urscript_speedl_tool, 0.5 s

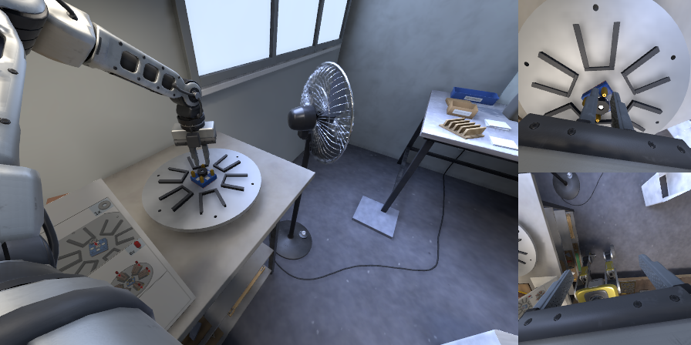R 290 66 141, 0 100 0, 88 0 -47, 110. L -179 364 482, 0 100 0, 99 0 12, 21. Base. Head 28 41. Camera 1352, 0 65 76, 100 0 0

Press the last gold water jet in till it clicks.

speedl(in_tool([0.000, 0.000, 0.000, 0.00, 0.00, 0.00]), a=5) # right
rq_move(0) # right
speedl(in_tool([0.000, 0.000, -0.004, 0.00, 0.00, 0.00]), a=5) # left
rq_move(254) # left
set_base([0.000, 0.000, 0.000])
set_head([0.00, 0.00])
